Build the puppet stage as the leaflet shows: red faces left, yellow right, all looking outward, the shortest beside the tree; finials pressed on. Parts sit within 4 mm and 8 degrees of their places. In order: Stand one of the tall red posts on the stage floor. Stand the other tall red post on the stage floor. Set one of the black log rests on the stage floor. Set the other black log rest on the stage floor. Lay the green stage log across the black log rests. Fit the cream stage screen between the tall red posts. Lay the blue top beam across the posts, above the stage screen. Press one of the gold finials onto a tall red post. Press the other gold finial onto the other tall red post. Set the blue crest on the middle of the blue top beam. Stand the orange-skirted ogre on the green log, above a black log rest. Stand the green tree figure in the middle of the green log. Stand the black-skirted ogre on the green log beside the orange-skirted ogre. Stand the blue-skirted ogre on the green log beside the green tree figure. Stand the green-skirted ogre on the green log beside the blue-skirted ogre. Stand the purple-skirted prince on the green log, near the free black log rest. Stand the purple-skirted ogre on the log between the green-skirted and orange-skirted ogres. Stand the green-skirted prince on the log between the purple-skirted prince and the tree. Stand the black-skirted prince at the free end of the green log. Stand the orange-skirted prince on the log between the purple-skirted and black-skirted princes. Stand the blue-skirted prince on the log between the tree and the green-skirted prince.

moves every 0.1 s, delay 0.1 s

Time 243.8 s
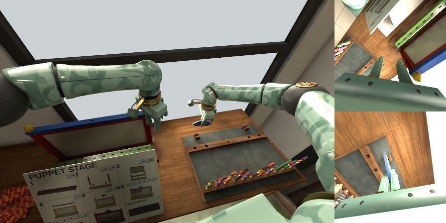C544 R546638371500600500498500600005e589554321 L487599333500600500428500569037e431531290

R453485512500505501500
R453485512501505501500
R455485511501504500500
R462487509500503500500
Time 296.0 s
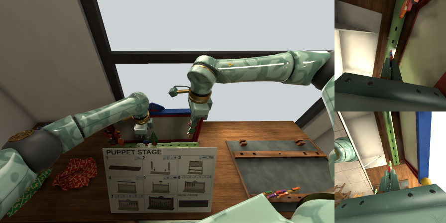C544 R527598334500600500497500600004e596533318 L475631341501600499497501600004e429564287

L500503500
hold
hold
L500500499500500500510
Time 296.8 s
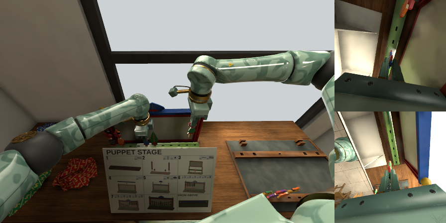C544 R527598334500600500497500600004e596533318 L475632341501600499497501600010e429565286

hold
hold
hold
hold
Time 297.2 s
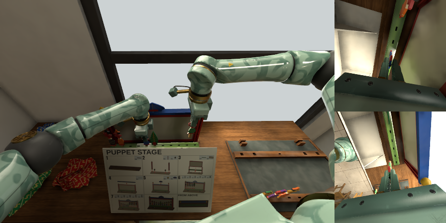C544 R527598334500600500497500600004e596533318 L475632341501600499497501600010e429565286

hold
hold
L500485499
R499497499 L499470499
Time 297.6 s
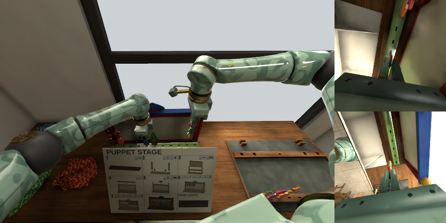C544 R527598334500600500497500600004e596533318 L475632341501600499497501600010e429565286

R496487499 L492461497500496500500
R490478500 L483458493500493500500
R474477500 L470465487500490500500
R459481501 L458476483499487500500
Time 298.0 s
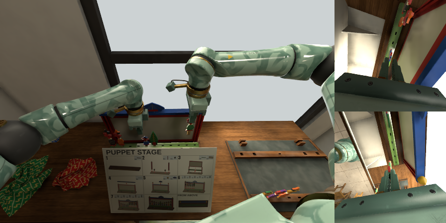C544 R523592335500600500497500600004e594530319 L469614339501600500490500600010e421556287

R452488502 L451485482499485499500
R450494502 L450492481500483500500
R450498502500500501500 L451497479499483500500
R451500502 L451499479499483500500
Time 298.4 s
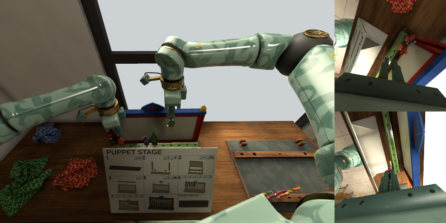C544 R502587336501600500497500600004e576527326 L449609331501600501467500594010e402550279

R451501502500500501500 L450500480499483500500
R450503502 L449501480499484500500
R451508502500500501500 L450503480500485501500
R454513502 L453507480500487501500
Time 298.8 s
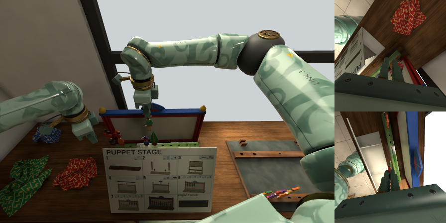C544 R478589337501600498497502600004e549528327 L424609321501600501442500582010e382548262

R462524502 L465513485499491500500
R472535502 L478518490499494500500
R486543503 L489512496
R497548502 L497503499
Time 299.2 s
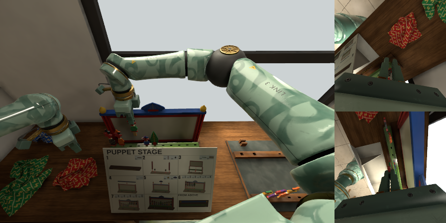C544 R465601337501600498497502600004e536534326 L413615317501600500434501575010e378551255

R501546501
R501541500
R501530500
R501519500
